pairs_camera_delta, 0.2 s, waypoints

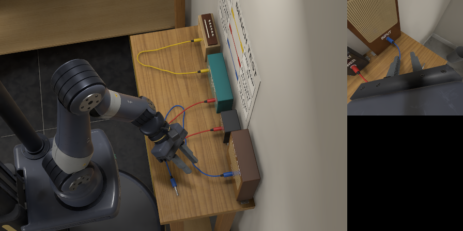R 48 144 1521, 63 70 35, -47 70 -54, 30. Camera 1538, -2 -41 -91

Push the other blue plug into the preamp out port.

position x=-15 y=-2 z=+3 rotation rx=+2.3 ry=+4.6 rz=+7.1
